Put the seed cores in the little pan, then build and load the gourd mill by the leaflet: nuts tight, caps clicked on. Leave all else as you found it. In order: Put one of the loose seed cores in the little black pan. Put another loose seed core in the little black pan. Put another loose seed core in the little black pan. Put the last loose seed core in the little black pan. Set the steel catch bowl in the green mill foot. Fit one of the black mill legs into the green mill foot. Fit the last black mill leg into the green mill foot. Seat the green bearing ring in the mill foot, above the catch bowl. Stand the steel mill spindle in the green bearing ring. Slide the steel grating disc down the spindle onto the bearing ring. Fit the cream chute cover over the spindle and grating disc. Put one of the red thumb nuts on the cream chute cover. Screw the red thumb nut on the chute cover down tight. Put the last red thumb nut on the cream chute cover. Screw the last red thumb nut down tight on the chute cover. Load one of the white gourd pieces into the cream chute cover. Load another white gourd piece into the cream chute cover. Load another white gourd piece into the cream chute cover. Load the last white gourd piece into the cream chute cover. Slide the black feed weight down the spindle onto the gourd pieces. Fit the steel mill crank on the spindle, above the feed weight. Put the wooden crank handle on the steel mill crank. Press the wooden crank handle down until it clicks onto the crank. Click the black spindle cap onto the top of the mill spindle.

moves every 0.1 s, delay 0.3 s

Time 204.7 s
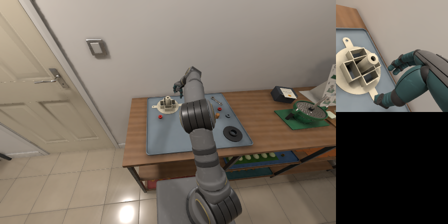C547 R512627409505600502453500588051t513508605i520571605m505573606e518568309 E494547

R480516510504496495500
R491508505502498498500
hold
hold
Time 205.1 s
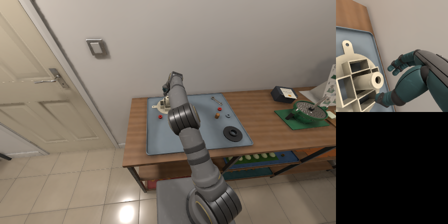C547 R497636417519597513443500582048t513509605i520570605m505571606e510577314 E494547

hold
R504506500
R506513501e498504502
R507518502
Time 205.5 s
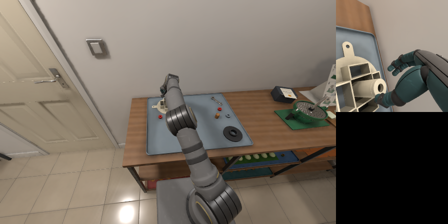C547 R495638419521597515441500581048t513509605i520570605m505570606e509579315 E494547

R506518502t500503500i500497500m500497500
R504514502t500505500i500495500m500495500
R503508501m500495500
Rt500505500i500495500m500494500
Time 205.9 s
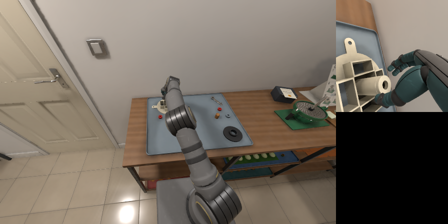C547 R496642419521597515441500581048t513509605i520570605m505570606e509580316 E494547

Rt500504500i500495500m500494500
R501500500t500504500i500495500m500494500
Rt500504500i500495500m500494500
Rt500504500i500495500m500494500
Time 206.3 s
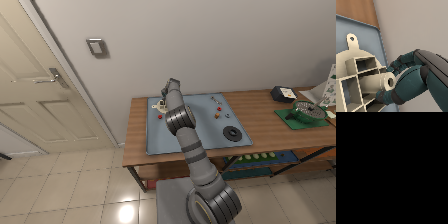C547 R497645419521597515441500581037t513514605i520564605m505564606e509582317 E494547

Rt500499500i500495500m500499500
Rt500506499i500498499m500497498
Rt501512498i500496499m500495498
Rt501518496i499495498m500493497
R501497500
R502488500i499493498m500491497
